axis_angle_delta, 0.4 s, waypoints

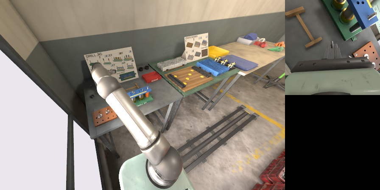R 605 98 60, -38 -41 -83, -90 35 25, 10. Base. Head -22 46. Camera 7 120 599, 64 -26 -72, -37 -93 0

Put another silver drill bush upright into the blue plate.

position: -1.6 -2.6 1.8; rotation: 0.21 0.48 0.85 33.3; gripper: 0.0
base: 0.0 0.0 0.0
head: 0.1 0.0
